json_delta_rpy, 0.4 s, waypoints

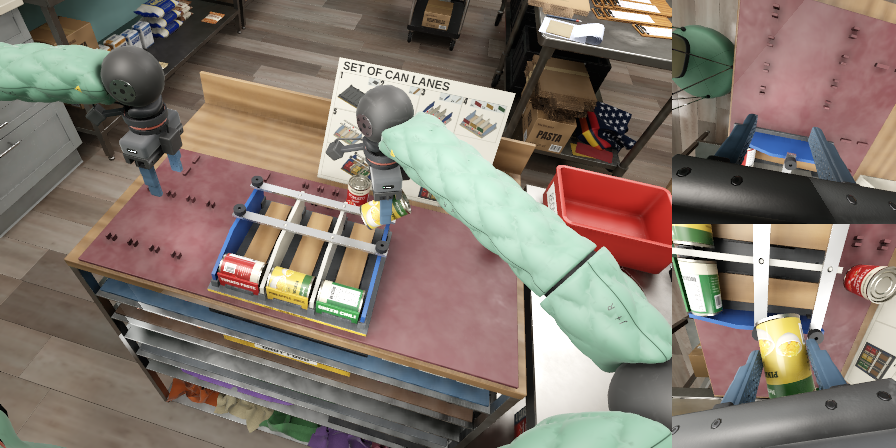R 738 -131 184, 8 -12 -99, 85 53 0, 52. L 569 252 196, 1 0 -100, 97 22 0, 62. Camera 190 -282 756, 60 27 -75, 48 -87 7

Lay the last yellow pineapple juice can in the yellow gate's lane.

{"right": {"position": {"x": -80.6, "y": 81.8, "z": -26.1}, "rotation": {"roll": 22.7, "pitch": 13.3, "yaw": -10.7}, "grip": 0.38}, "left": {"position": {"x": 0.7, "y": -0.7, "z": -0.5}, "rotation": {"roll": 0.0, "pitch": 0.1, "yaw": 0.0}}}
